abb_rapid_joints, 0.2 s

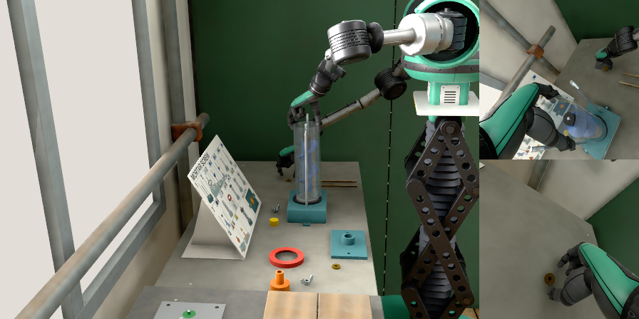R joints 23 24 -42 57 4 -38 55, 525 -261 30, 0 0 -100, 97 -25 0, 26, tips 15 18 124, 15 75 125, 6 43 74, -10 40 66, -21 39 59. L joints 92 41 -114 121 44 -55 74, 407 38 310, -3 1 -100, -91 41 3, 81, tips 14 2 125, 24 -94 126, 6 -94 126, -10 -43 56, -22 -42 51. Torso joints 441. Base. Camera 165 1783 795, 25 -91 -32, -97 -25 -5
T_ROB_R: MoveAbsJ [23.3,24.2,-41.7,57.3,3.9,-37.7,54.5], vmax, fine, tool0;
T_ROB_R: g_MoveTo 26.0;
T_ROB_R: Set_thumb [15.0,18.3,124.5];
T_ROB_R: Set_index [14.9,75.2,124.9];
T_ROB_R: Set_middle [6.3,43.4,74.0];
T_ROB_R: Set_ring [-9.6,40.1,65.8];
T_ROB_R: Set_little [-21.1,39.5,59.5];
T_ROB_L: MoveAbsJ [92.5,41.2,-113.7,121.1,43.8,-54.8,74.3], vmax, fine, tool0;
T_ROB_L: g_MoveTo 81.0;
T_ROB_L: Set_thumb [14.0,2.1,125.2];
T_ROB_L: Set_index [23.7,-93.5,125.6];
T_ROB_L: Set_middle [5.8,-94.2,125.9];
T_ROB_L: Set_ring [-9.8,-42.8,55.5];
T_ROB_L: Set_little [-21.7,-41.8,50.8];
Set_torso [441.5];
Set_base [0.0,0.0,0.0];

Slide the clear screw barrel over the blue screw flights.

T_ROB_R: MoveAbsJ [23.2,24.4,-41.7,57.6,3.8,-37.7,54.7], vmax, fine, tool0;
T_ROB_R: Set_thumb [15.3,18.5,124.4];
T_ROB_R: Set_index [14.9,75.4,124.8];
T_ROB_R: Set_middle [6.3,43.7,73.8];
T_ROB_R: Set_ring [-9.6,40.2,65.4];
T_ROB_R: Set_little [-21.6,39.5,59.6];
T_ROB_L: MoveAbsJ [92.8,40.8,-113.8,120.6,46.3,-54.9,72.9], vmax, fine, tool0;
T_ROB_L: g_MoveTo 65.5;
T_ROB_L: Set_thumb [15.0,-26.9,126.2];
T_ROB_L: Set_index [21.8,-71.0,125.6];
T_ROB_L: Set_middle [6.8,-74.2,123.9];
T_ROB_L: Set_ring [-10.0,-42.7,55.6];
T_ROB_L: Set_little [-21.3,-41.8,50.8];
